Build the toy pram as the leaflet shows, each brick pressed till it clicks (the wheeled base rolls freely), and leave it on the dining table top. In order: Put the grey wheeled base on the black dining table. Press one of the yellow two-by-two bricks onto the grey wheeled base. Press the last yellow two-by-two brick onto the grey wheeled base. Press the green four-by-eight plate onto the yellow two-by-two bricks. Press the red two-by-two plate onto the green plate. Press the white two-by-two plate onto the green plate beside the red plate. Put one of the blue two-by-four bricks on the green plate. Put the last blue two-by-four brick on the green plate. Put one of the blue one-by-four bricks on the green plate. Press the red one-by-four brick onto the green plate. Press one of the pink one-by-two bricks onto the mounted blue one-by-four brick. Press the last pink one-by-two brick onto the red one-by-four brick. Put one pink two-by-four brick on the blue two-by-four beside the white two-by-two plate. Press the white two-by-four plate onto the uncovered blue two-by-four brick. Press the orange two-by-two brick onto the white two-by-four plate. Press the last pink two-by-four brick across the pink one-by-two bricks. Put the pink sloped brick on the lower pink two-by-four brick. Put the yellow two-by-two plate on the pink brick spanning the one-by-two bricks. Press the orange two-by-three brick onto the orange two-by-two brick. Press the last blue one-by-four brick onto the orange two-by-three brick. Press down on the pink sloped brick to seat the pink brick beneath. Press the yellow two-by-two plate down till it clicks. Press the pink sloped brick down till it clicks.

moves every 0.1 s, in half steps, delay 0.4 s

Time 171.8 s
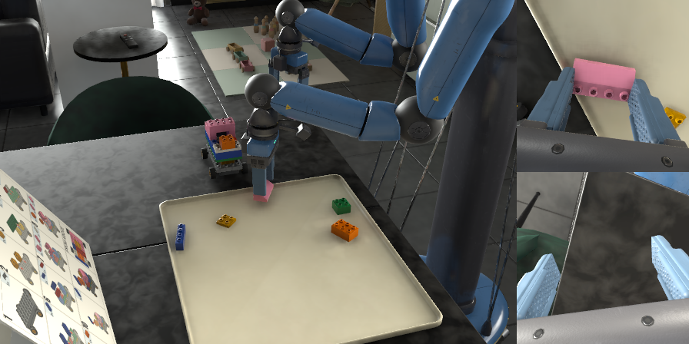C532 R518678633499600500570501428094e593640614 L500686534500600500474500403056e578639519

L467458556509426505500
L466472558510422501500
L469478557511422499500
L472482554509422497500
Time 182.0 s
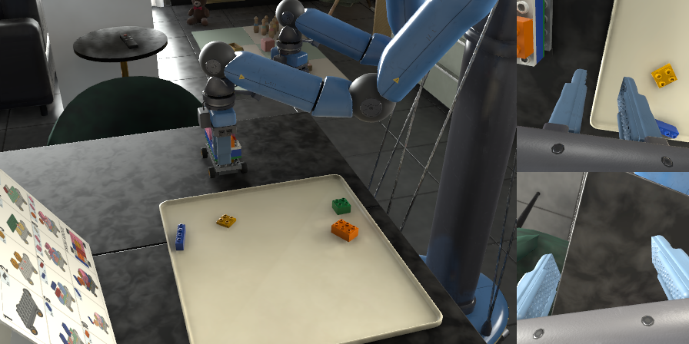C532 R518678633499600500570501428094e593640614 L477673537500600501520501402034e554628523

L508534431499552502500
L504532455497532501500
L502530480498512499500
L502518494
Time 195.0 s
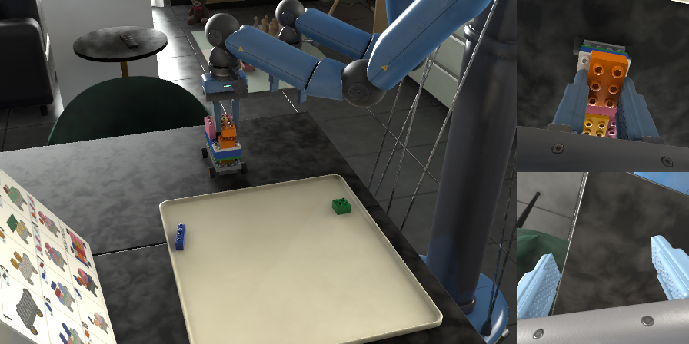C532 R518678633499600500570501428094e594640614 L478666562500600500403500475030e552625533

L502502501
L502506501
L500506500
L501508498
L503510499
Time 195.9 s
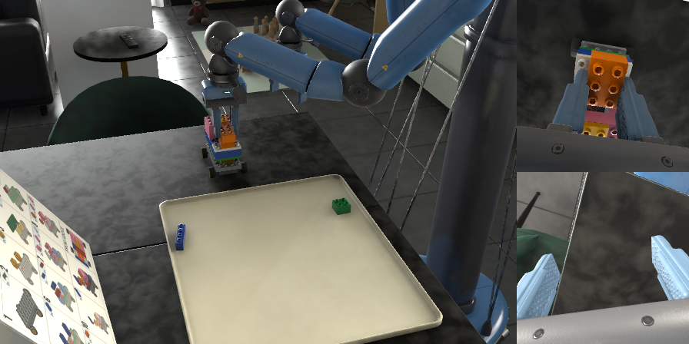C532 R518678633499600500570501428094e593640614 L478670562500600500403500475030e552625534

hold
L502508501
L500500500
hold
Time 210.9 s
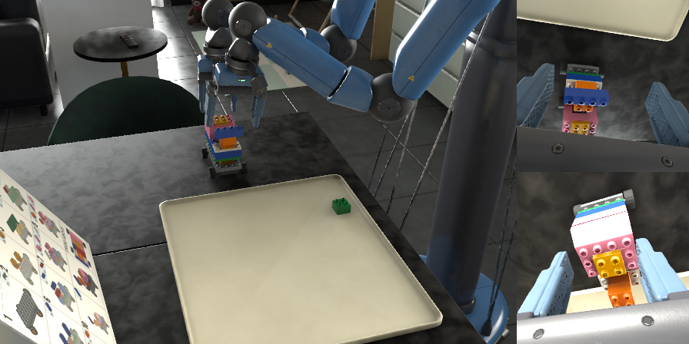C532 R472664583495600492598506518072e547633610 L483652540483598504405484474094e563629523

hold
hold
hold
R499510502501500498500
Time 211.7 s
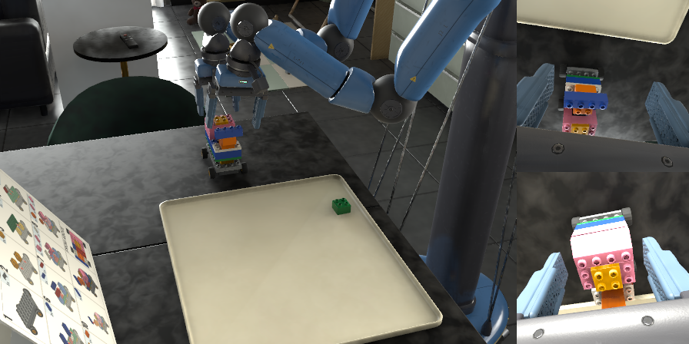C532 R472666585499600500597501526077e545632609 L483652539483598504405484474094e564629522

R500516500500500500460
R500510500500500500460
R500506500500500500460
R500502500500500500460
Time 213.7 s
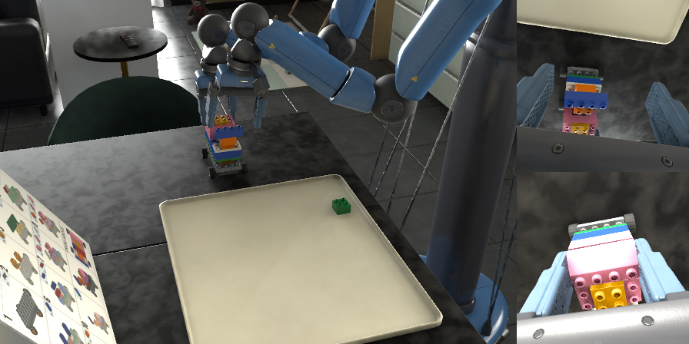C532 R472673585500600500597500526062e546632609 L484652539482598504405484474094e564629522

R499504502
hold
hold
hold
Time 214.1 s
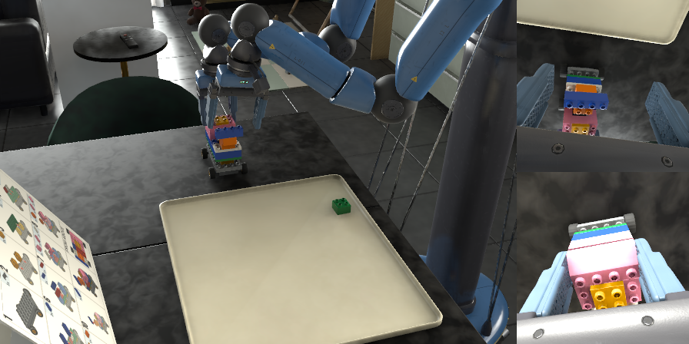C532 R472673585500600500597500526062e546632610 L483652539482598504405484474094e564629522

hold
hold
hold
hold
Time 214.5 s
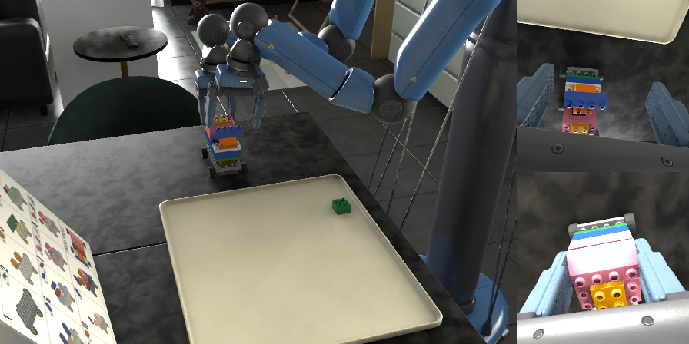C532 R472673585500600500597500526062e546632610 L483652539482598504405484474094e564629522

hold
R504510501498500499500
R504516501496500499500
R506522502492500497500
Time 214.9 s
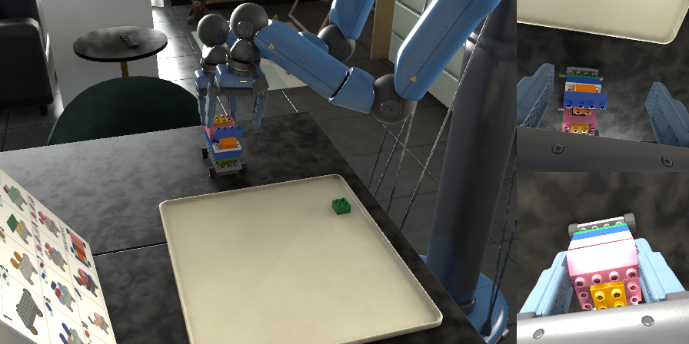C532 R472673585500600500597500526062e546632610 L483652539482598504405484474094e564629522

R508530503491500497500
R507534504489500496500
R507534504489500494500
R507536504491500495500
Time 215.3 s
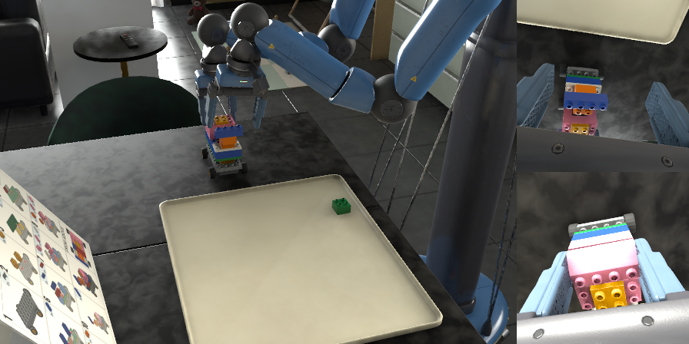C532 R472673585500600498597500526062e546632610 L483652539482598504405484474094e564629522

R507536504496500494500
hold
R508534503
R506520502
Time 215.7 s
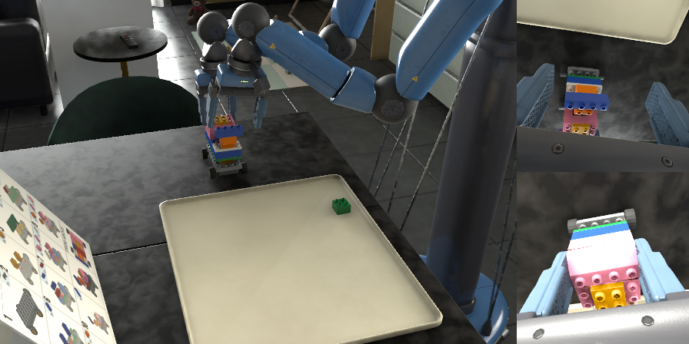C532 R472673585502599489597501526062e546632611 L484652539482598504405484474094e564629522

R501508503505500497500
R501506503
hold
hold
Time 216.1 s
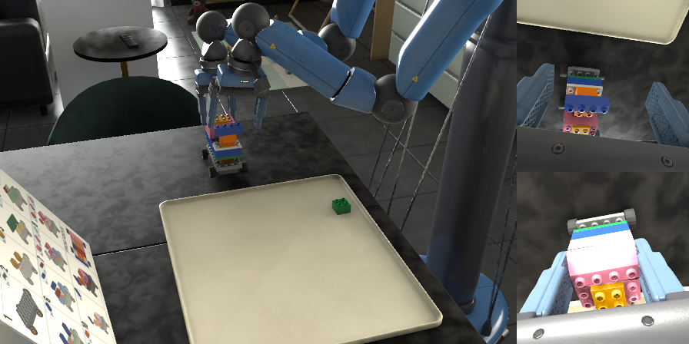C532 R472673585502599487597501526062e546632612 L484652539482598504405484474094e564629522

hold
hold
hold
hold
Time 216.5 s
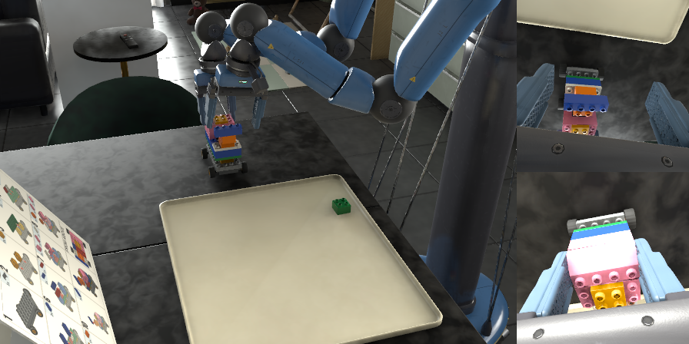C532 R472673585503599489597500526062e546632611 L483652539482598504405484474094e564629522

R504512499
R506520500501500496500
R508526503502500494500
R509534503503500492500
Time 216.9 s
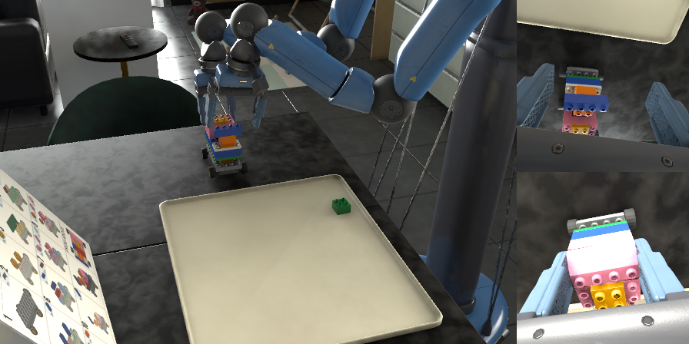C532 R472673585503599489597500526062e546632611 L483652539482598504405484474094e564629522

R509534503503500491500
R509536505503500491500
hold
R509532503
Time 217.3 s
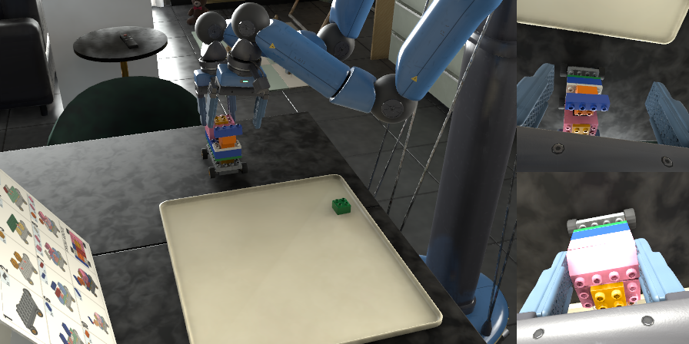C532 R472673585503599489597500526062e545632611 L484651539482598504405484474094e564629522

R506518502504500495500
R504506501503500497500
R502502501
hold
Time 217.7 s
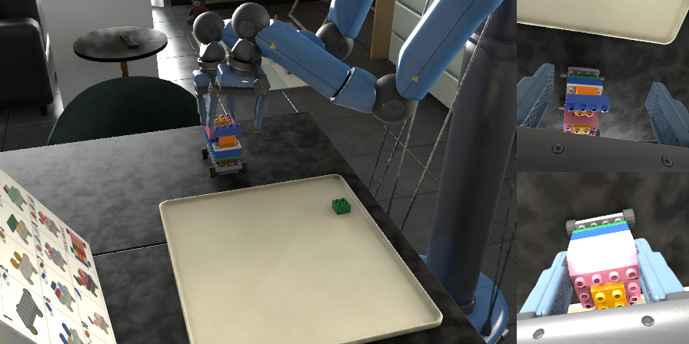C532 R472673585505599489597498526062e544632611 L484652539482598504405484474094e564629522

hold
hold
hold
hold
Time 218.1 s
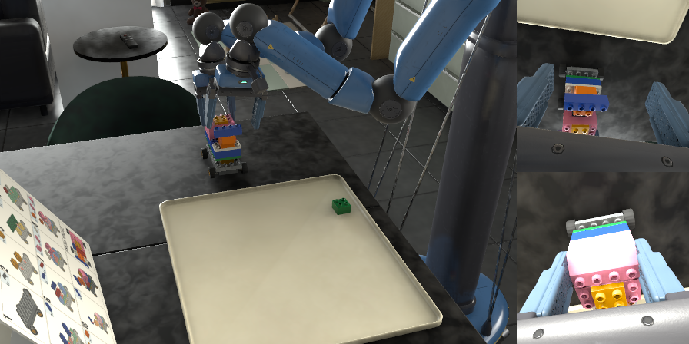C532 R472673585505599490597497526062e544632611 L483652539483598504405484474094e564629522

R502502501499500497510
R502502501501500498508
hold
hold
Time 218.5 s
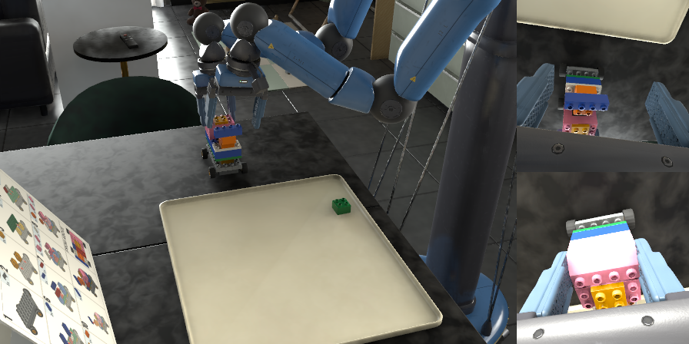C532 R472673585505599490597498526062e544632611 L483652539482598504405484474094e564629522

hold
hold
hold
hold
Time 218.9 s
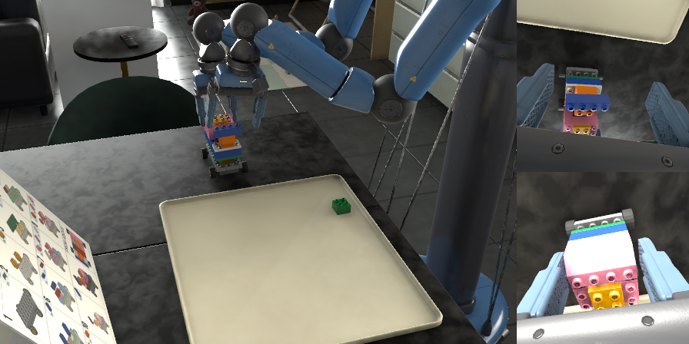C532 R472673585505599491597497526072e544632611 L483652539482598504405484474094e564629522

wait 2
R500484500499500502500
R500468500498500506500
R499458497498498512500
R500458494499498516460
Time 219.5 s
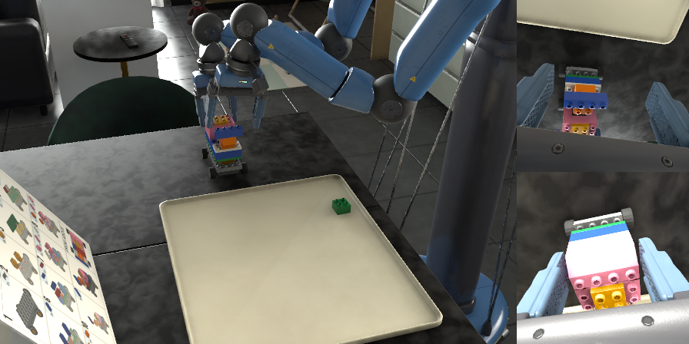C532 R472674585506599491597497526070e544632611 L483652539483598504405484474094e564629522

R502470486500500513460
R505484478500500506460
R507492473
R508496469500500500460
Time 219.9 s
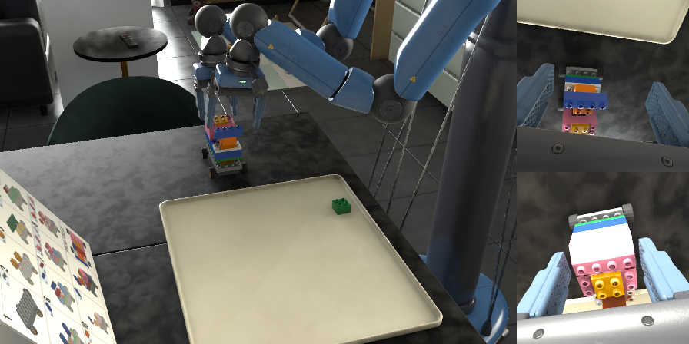C532 R472668585501599490596502526070e545632611 L483652539483598504405484474094e564629522

R508500471499500497460
R508502477499500497471
R507506485501500496500
R504508493501500496500
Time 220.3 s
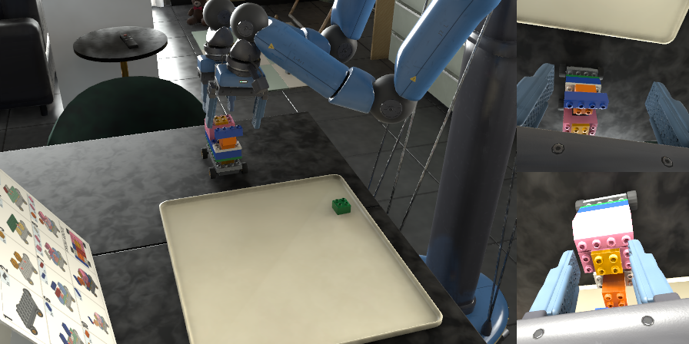C532 R473663581495599490596508527043e547633610 L483652539483598504405484474094e564629522

R501508498501500496500
R500508500501500496500
R502510501501500496500
R504512501501500496500
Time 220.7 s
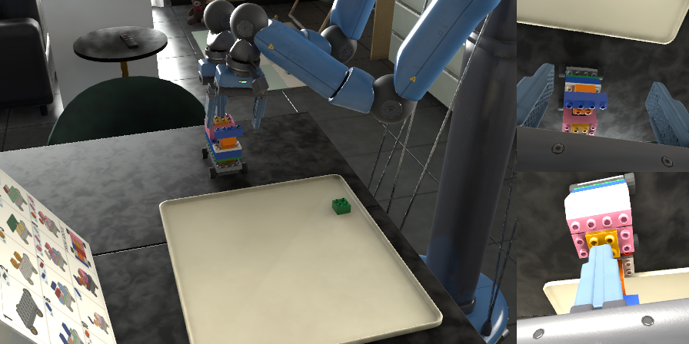C532 R474664575497599490596506526000e547632608 L483652539483598504405484474094e564629522

R506516502501500496500
R506522502501500496500
R506522502
R506520502
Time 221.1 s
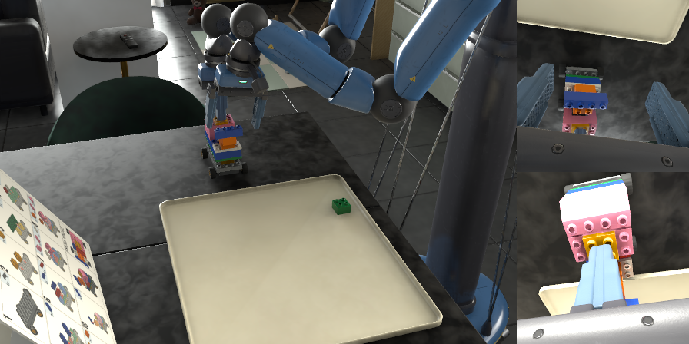C532 R475666575500600491596503526000e546632608 L483652539483598504405484474094e564629522

R503508503
R501496503
R500494500
hold
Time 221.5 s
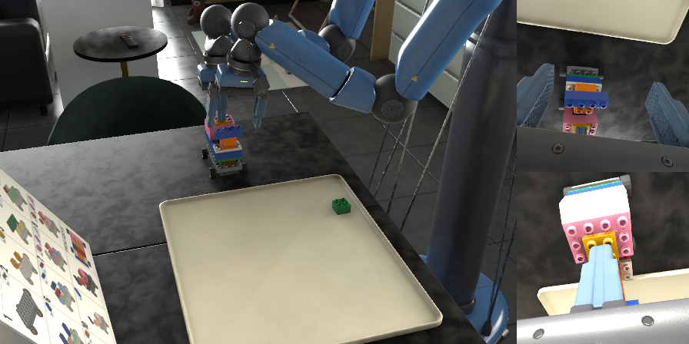C532 R475666575500600492596502526000e545632608 L484652539482598504405484474094e564629522

hold
hold
hold
hold
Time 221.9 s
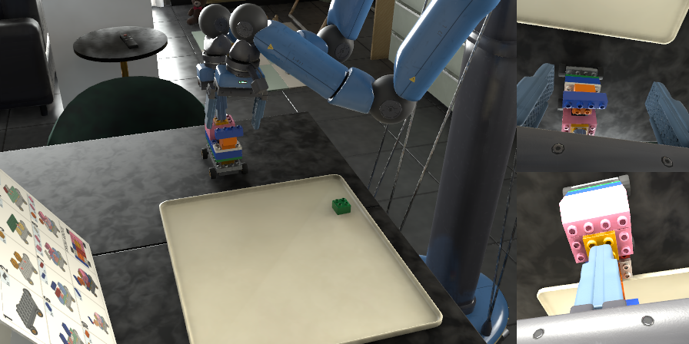C532 R475666575502600492596500526000e545632608 L483652539483598504405484474094e564629522

R497482501497500509500
R501468504491500520500
R515470526488508517500
R528480549485516508540
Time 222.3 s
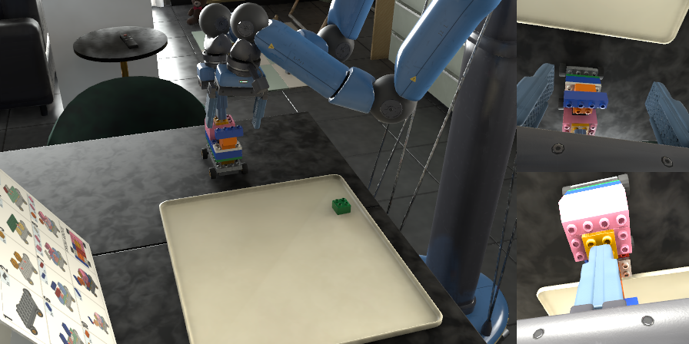C532 R475665575502600492596501526000e545632608 L483652539482598504405484474094e564629522

R531492559483522501540
R532500555482524496540
R532502551482526492540
R530500550482526492540
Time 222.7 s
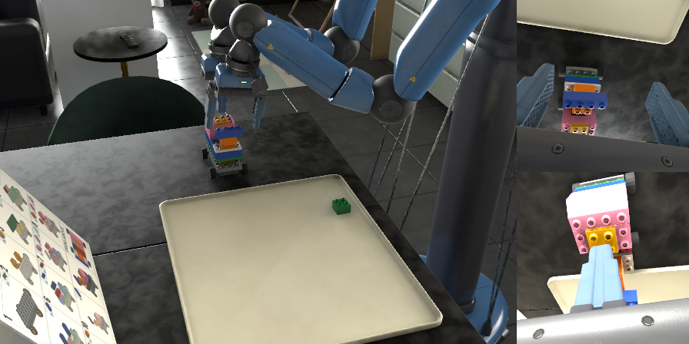C532 R476660577492599486596511524000e550634610 L483652539483598504405484474094e564629522

R531500552482526492540
R531500552483524494540
R525500544489518496540
R518502533492512497532
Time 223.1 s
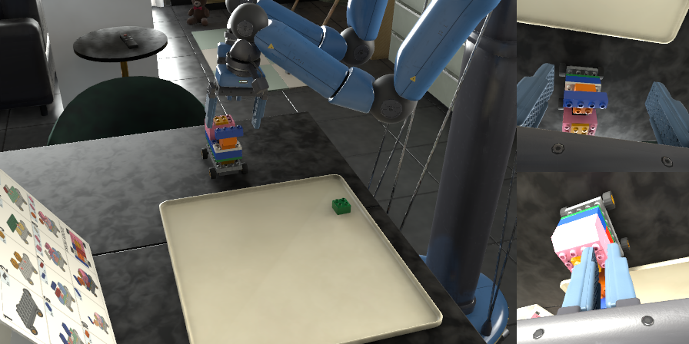C532 R483659590490596475599512504019e560636617 L483652539483598504405484474094e564629522

R509502518
hold
hold
R491502489506496502500
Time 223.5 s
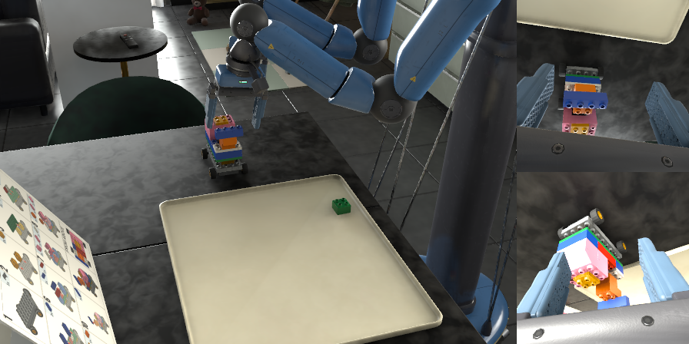C532 R489659600489593465599507486076e569637619 L483652539483598504405484474094e564629522

R479504480511490504484
R471504474518482504500
R467504472522478505500
R467504472522476505500
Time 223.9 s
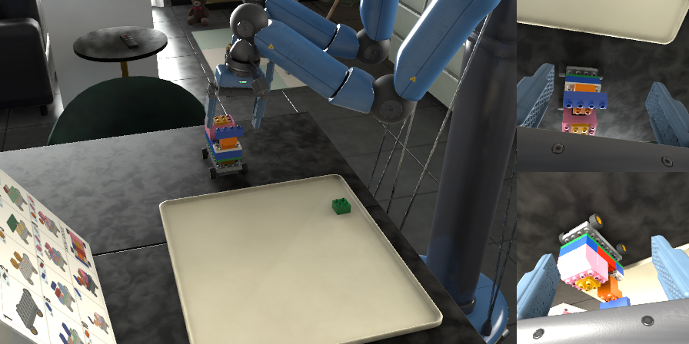C532 R490660603488592463598506484094e570637619 L483652539483598504405484474094e564629522

R469504473522476505500
R471504474523476506500
R468504475523478506500
R464508469522478503500
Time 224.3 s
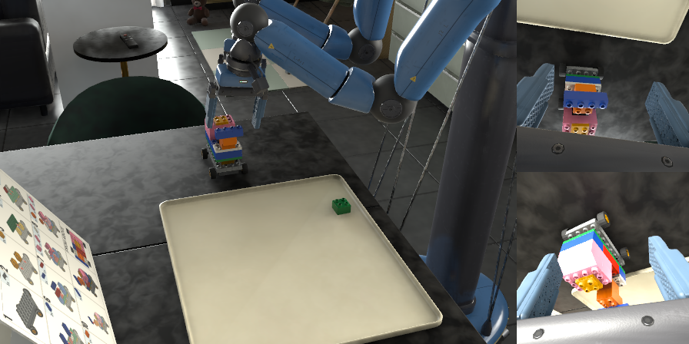C532 R484661598489596474599510496081e564637618 L483652539483598504405484474094e564629522

R465516465520480496500
R476532471515488488500
R490542480508496482500
R497536489504500487500
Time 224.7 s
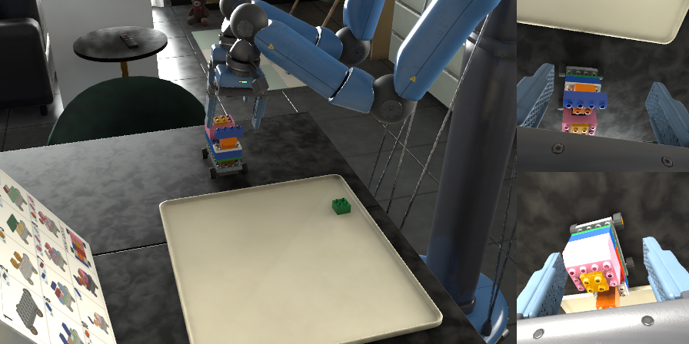C532 R477662592489599489598513516078e555635615 L483652539483598504405484474094e564629522

R502524494
R503514499
R503506499
hold
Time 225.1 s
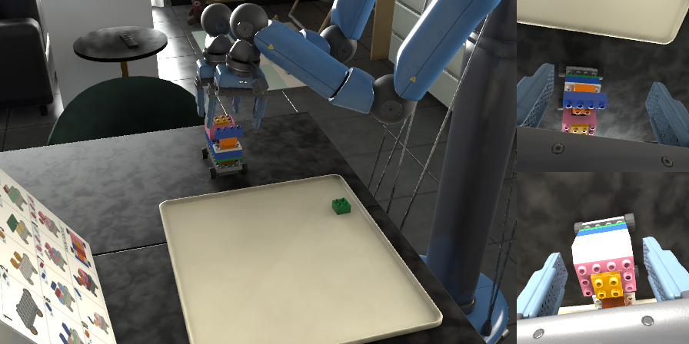C532 R472668586498600500596502527078e546632610 L483652539483598504405484474094e564629522

R500500500
R499500502500500500460
R500500500500500500460
R500498500500500500460
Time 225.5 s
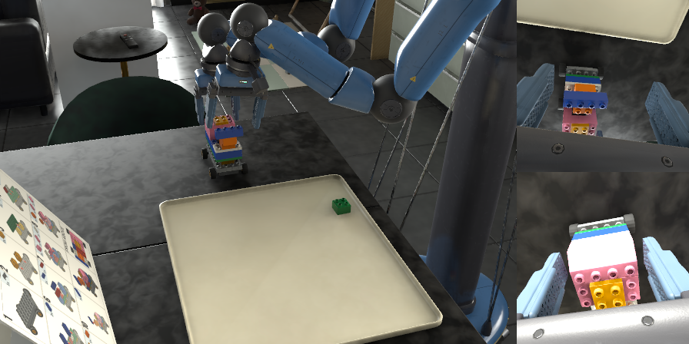C532 R472672585500600500596500527078e546632609 L483652539482598504405484474094e564629522

R500498500
hold
R500500500500500500460
R502500501500500500490
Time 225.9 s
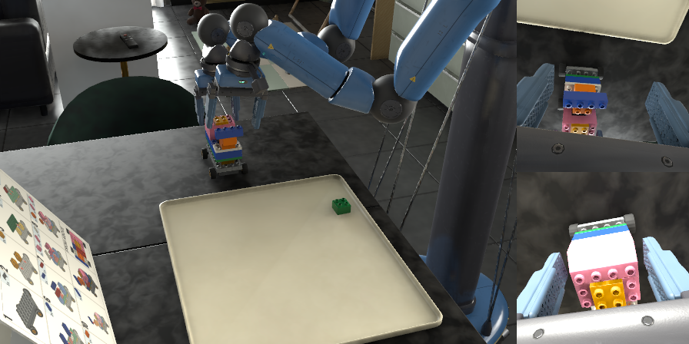C532 R472672585500600500596500527078e546632609 L483652539483598504405484474094e564629522

R500500500500500500490
R500500500500500500490
hold
hold
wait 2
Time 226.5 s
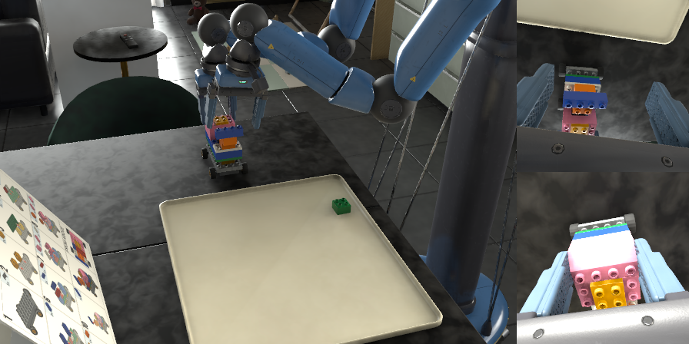C532 R472672585500600500596500527062e546632609 L483652539483598504405484474094e564629522

R502508501501500498500
R504516501
R506524502501500496500
R508532503502500494500
R507534504
R507532504
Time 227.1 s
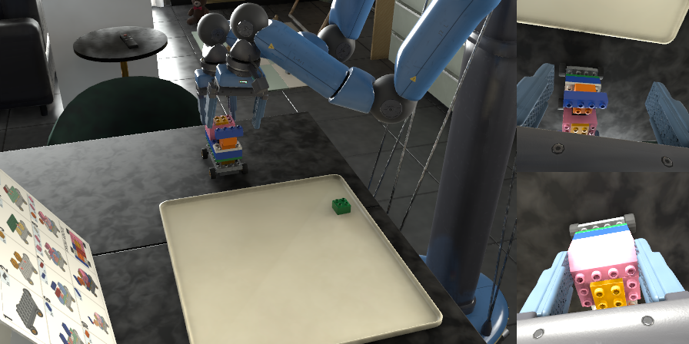C532 R472672585500600500596500527062e546632609 L483652539482598504405484474094e564629522

R505518504501500496500
R501504503501500498500
R501502503500500500500
hold
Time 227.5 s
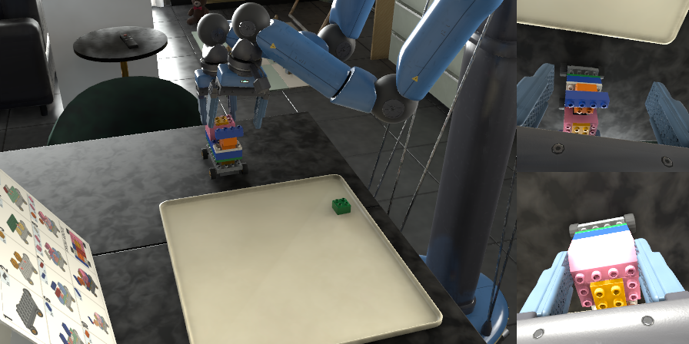C532 R472672584500600500596500527062e545632609 L484652539482598504405484474094e564629522

hold
hold
hold
hold
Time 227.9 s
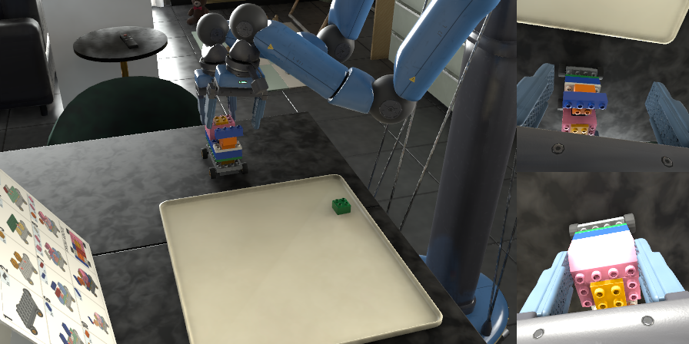C532 R472672585501600500596499527062e546632609 L483652539483598504405484474094e564629522

R500502500501500498510
hold
R502502501500500500500
hold
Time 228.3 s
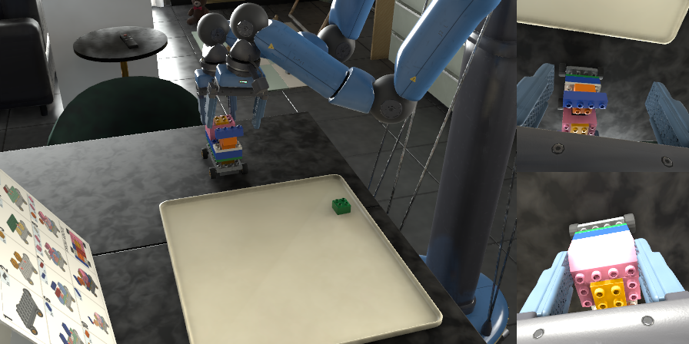C532 R472672585500600500596500527062e546632609 L483652539482598504405484474094e564629522

hold
hold
R498482499497500509500
R496464499494500519500
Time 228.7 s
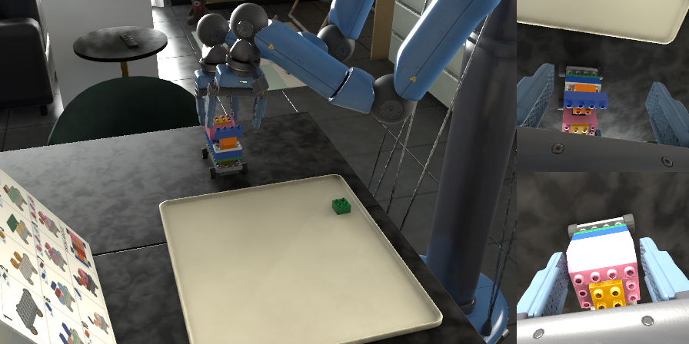C532 R472673585501600500596499527072e546632609 L483652539483598504405484474094e564629522

R504450506494502519500
R514444515492504512522
R525460527485510506500
R533484534481518500500
R536498533480522498500
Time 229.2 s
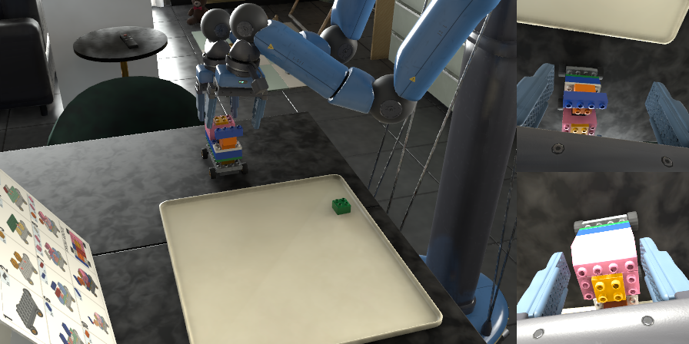C532 R472669585494600498596506527072e548633610 L483652539483598504405484474094e564629522

R532498530478522495500
R531498527477522494500
R531498527477522492500
R530498529479522493500
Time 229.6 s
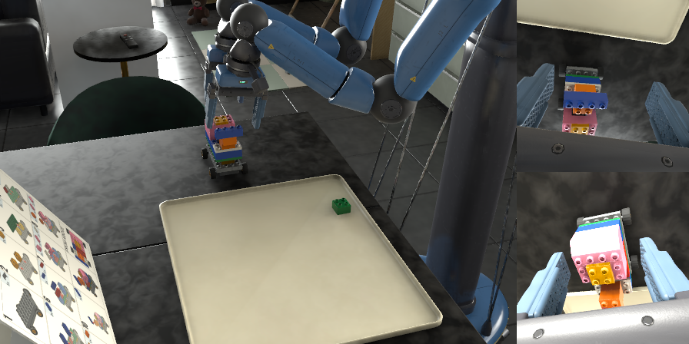C532 R477660590488599489597514518075e555635614 L483652539483598504405484474094e564629522

R532498532481522494500
R529498528485518495500
R524498523489512496500
R513500513
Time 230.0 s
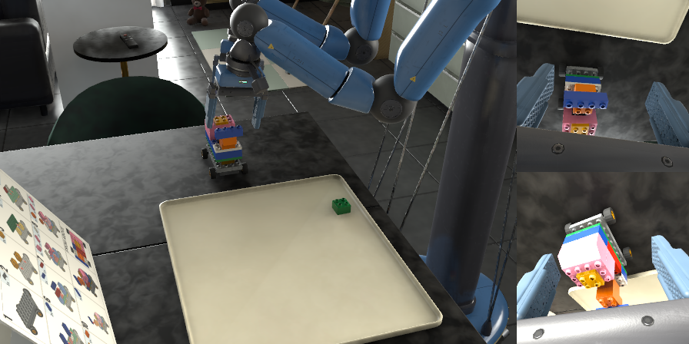C532 R484660596488596474599512499094e563637618 L483652539483598504405484474094e564629522

hold
R500500500
hold
hold
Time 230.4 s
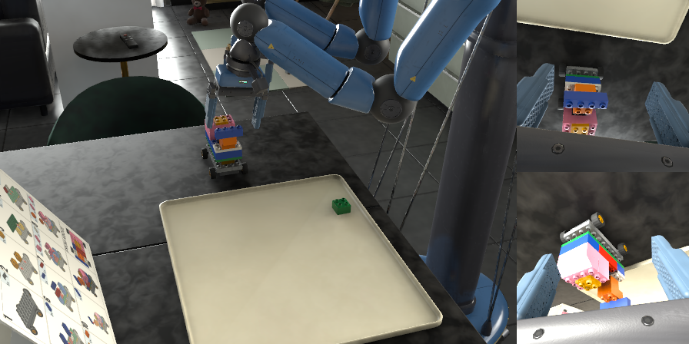C532 R490659602488592464598507484094e570637619 L483652539483598504405484474094e564629522

hold
hold
hold
hold
